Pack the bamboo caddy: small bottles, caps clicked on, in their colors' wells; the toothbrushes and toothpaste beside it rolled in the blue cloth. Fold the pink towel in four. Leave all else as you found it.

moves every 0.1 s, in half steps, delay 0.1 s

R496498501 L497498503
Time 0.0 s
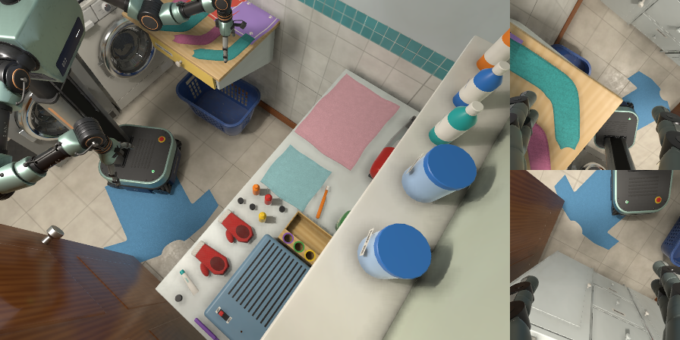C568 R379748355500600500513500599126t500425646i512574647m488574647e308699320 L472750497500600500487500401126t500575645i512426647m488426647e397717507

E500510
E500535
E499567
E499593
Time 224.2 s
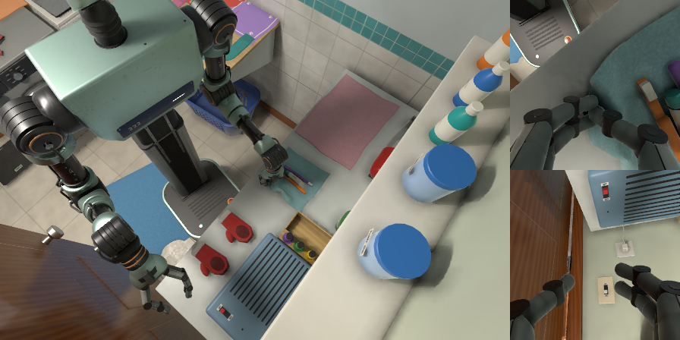C568 R450705243549564441577500564045t500468645i512531646m488530646e372715318 L517789352498600497598502520000t500502640i512495643m488495643e468716414

L503504503t500491496i500508497m500509497
Li500509497
L502502504
Lt500491495m500509496
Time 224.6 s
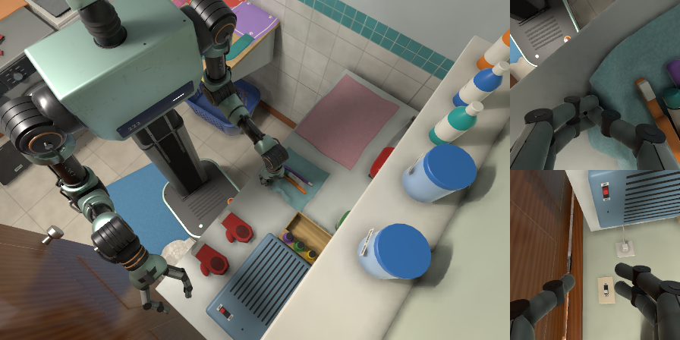C568 R449705243549564441577500564045t500468645i512531646m488530646e372715318 L517789352498600497598502520000t500501640i512496643m488496643e469716414

Li500510496m500510496
Lt500490495
hold
L500504503
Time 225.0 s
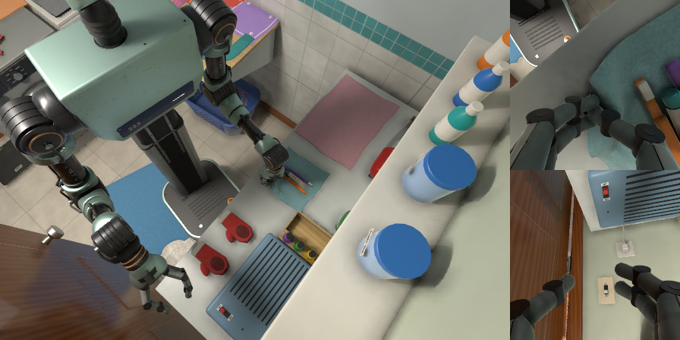C568 R450705243549564441577500564045t500468645i512531646m488530646e372715318 L518789352498600497598502520000t500500640i512496643m488497644e469716414

L500502503
L502488504501496498500i500510496
L504474508504490498500
L504466511504484498500t500490494i500511495m500510495
L504468514504478498500
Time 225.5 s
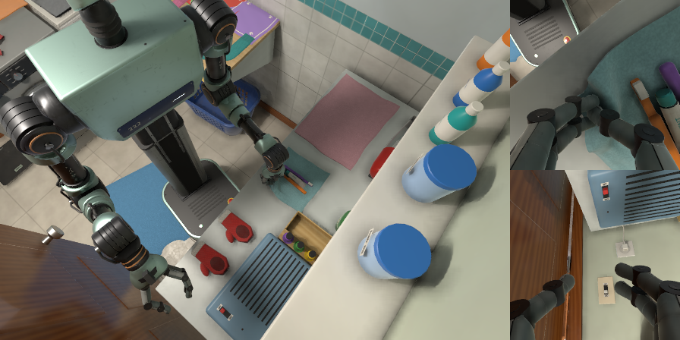C568 R450705243549564441577500564045t500468645i512531646m488530646e372715318 L518787353499600499597501524000t500500641i512496644m488497644e468716414

L504474514501476498500
L507480514500476500500m500510495
L505488509500484500500
hold
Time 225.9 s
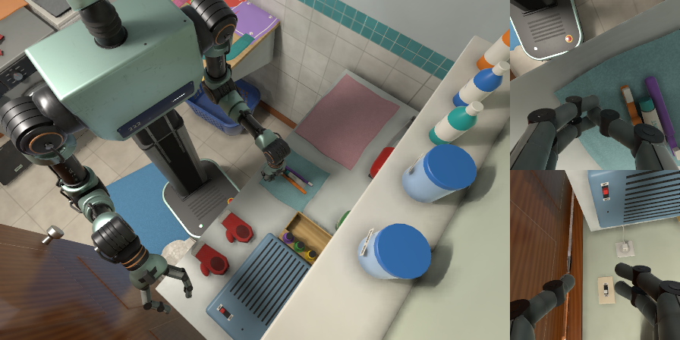C568 R450705243549564441577500564045t500468645i512531646m488530646e372715318 L519781356500600500592500540000t500500641i512497644m488497644e469716417

hold
L499498502500496500500t500490494i500510495
L496498502500494500500t500497498i500505498m500504498
L494500500500492500500t500508502i500495501m500495501
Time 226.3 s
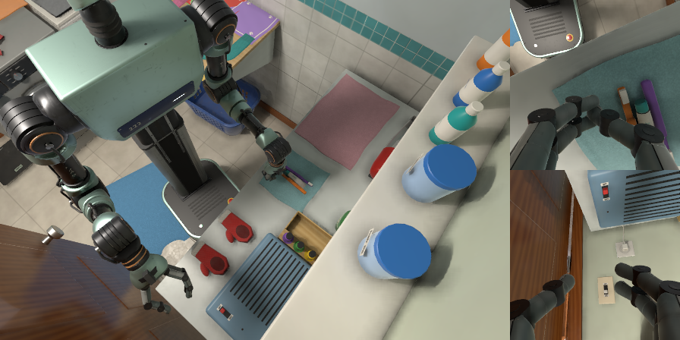C568 R450705243549564441577500564045t500468645i512531646m488530646e372715318 L520781356500600500590500543000t500500641i512497644m488497644e469716417

L494500500500488500500t500514505i500490503m500490503
L496500499500486500500t500517504i500486503m500486503
L494500498500486500500t500511503i500492502m500491502
L494502498500486500500t500511501i500490501m500490501
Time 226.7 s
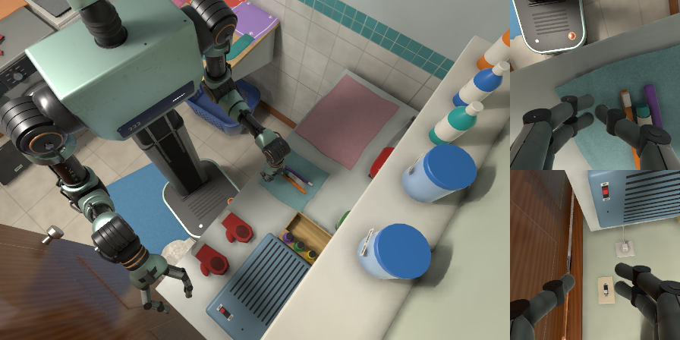C568 R450705243549564441577500564045t500468645i512531646m488530646e372715318 L519781356500600500586500550005t500511644i512489646m488489646e468716417

L493502499500486500500t500504500i500496500m500496500
L493502496498486499500t500508500i500492500m500492500
L493504496498486499500t500503500i500497499m500497499
L493506496500486500500t500507501i500492500m500492500
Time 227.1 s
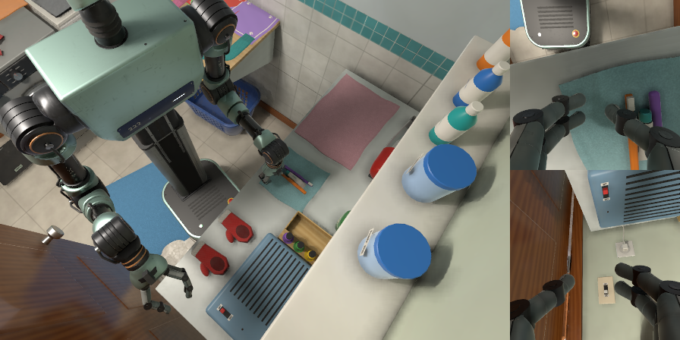C568 R450705243549564441577500564045t500468645i512531646m488530646e372715318 L518781355500600500581500559022t500520645i512481647m488481647e467716416

L494506495500486500500t500503501i500496500m500496500
L494508495500484500500t500506500i500494500m500494500
L494512495500482500500
L495514496500484500500
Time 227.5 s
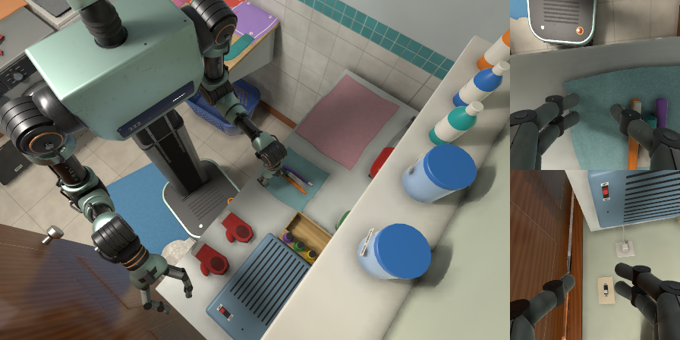C568 R450705243549564441577500564045t500468645i512531646m488530646e372715318 L517783353500600500574500568034t500526646i512475647m488475647e465716414

L497514497500486500500
L497508500
hold
hold
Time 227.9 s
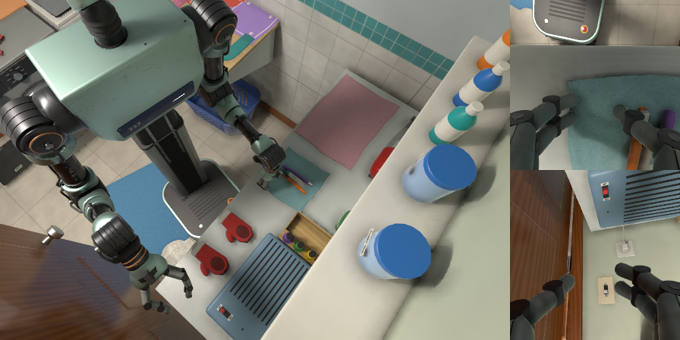C568 R450705243549564441577500564045t500468645i512531646m488530646e372715318 L516786353500600500566500575040t500529645i512472647m488472647e465716413

L499502502
L499504502
L500506503
L500508503
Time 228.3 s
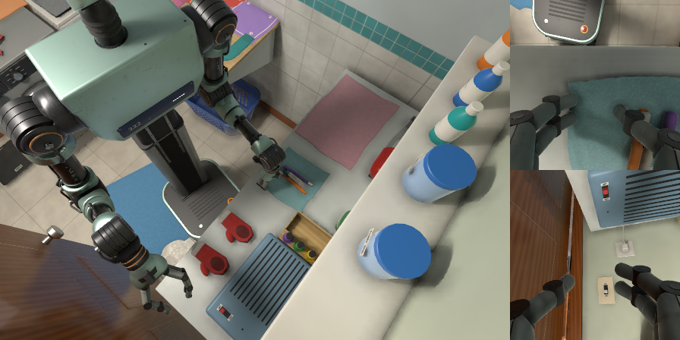C568 R450705243549564441577500564045t500468645i512531646m488530646e372715318 L516787353500600500567500575040t500529645i512472647m488472647e465716413

L499510502
L499508502
hold
L499498502
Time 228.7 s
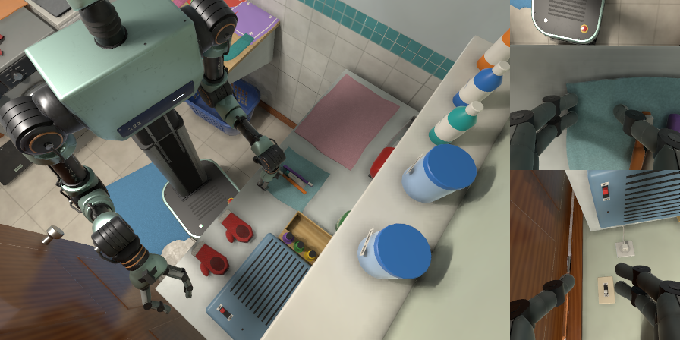C568 R450705243549564441577500564045t500468645i512531646m488530646e372715318 L516788353500600500567500575040t500530645i512473646m488473646e465716412

Li500499500m500499500
Lt500499500
hold
hold
hold
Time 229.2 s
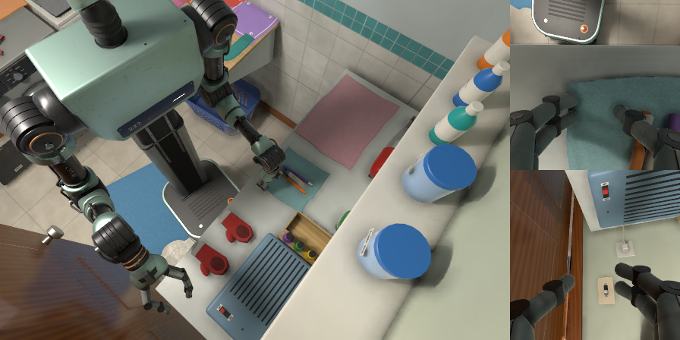C568 R450705243549564441577500564045t500468645i512531646m488530646e372715318 L516788353500600500567500575039t500529645i512472646m488472646e465716412

L500500503m500499501
L500502503i500499501
Lt500498500i500501500m500501500
L500504503t500491498i500507499m500506499
Lt500485496i500511497m500511497
Lt500486496i500511498m500511498
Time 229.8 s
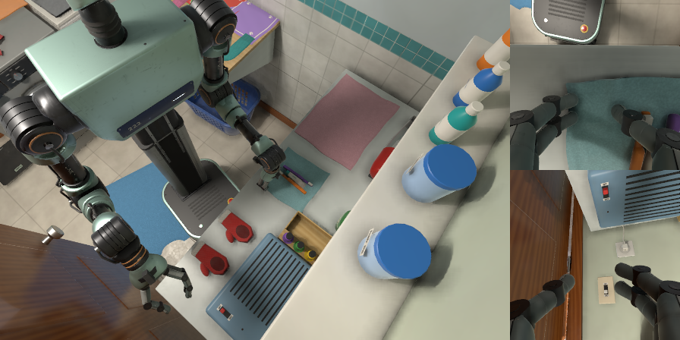C568 R450705243549564441577500564045t500468645i512531646m488530646e372715318 L516788353500600500567500575033t500525645i512474646m488474646e466716413

Lt500488497i500510498m500511498
L500502503t500496500i500505500m500505500
Lt500500502i500502501
L499502504t500503502m500499501
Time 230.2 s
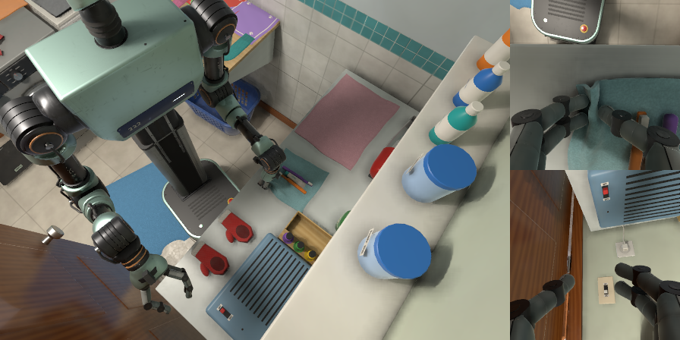C568 R450705243549564441577500564045t500468645i512531646m488530646e372715318 L516789353500600500567500575011t500513642i512485644m488485644e466716413

Lt500503502
L500504503i500499501m500499501
Lt500503502i500498502m500498502
Lt500503502
Lt500504501
Lt500505501i500496501m500496501
L500506506t500508501i500494501m500494501
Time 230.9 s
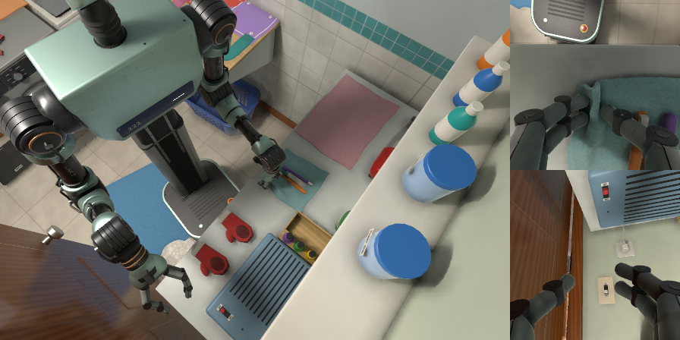C568 R449705243549564441577500564045t500468645i512531646m488530646e372715318 L516789353500600500567500575013t500515644i512485645m488485645e466716413

L500504506i500493501m500493501
Lt500507501i500492501m500492501
Lt500506502i500493502m500493502
Lt500504502i500495502m500495502
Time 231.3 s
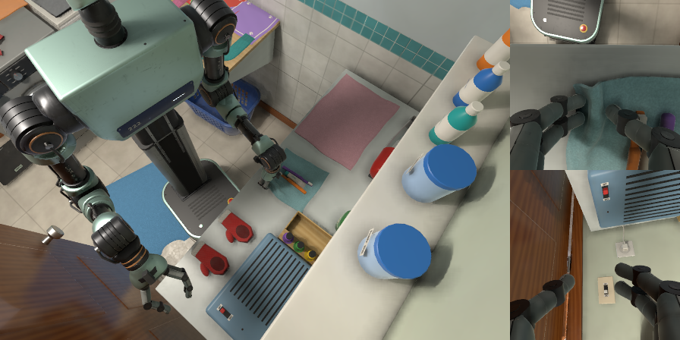C568 R450705243549564441577500564045t500468645i512531646m488530646e372715318 L516789353500600500567500575023t500521644i512481645m488480645e466716413

Lt500500501i500499501m500499501
Lt500494498i500504499m500504499
L497504503t500489496i500508498m500508498
L499504504t500484494i500512496m500512496
Lt500485494i500512496m500512496
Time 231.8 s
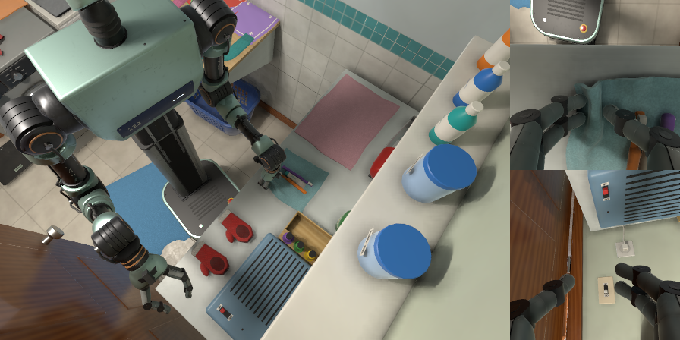C568 R450705243549564441577500564045t500468645i512531646m488530646e372715318 L516789353500600500567500575015t500515643i512484645m488483645e466716413

L500502503t500486494i500512496m500512496
L500502503t500492497i500507498m500508498
L500502503t500496500i500504500m500505500
L500502503t500500501i500501501m500502501
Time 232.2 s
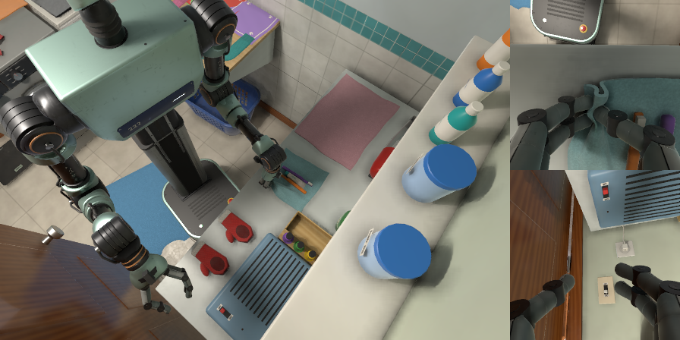C568 R450705243549564441577500564045t500468645i512531646m488530646e372715318 L517789354500600500567500575000t500507640i512490643m488490643e466716413

Lt500502502i500500501m500500501
L500504503t500503502i500499501m500499501
Li500499501
Lt500504502i500497502m500497502
L502506504t500504502i500496502
L500504506t500499501i500500501m500501501
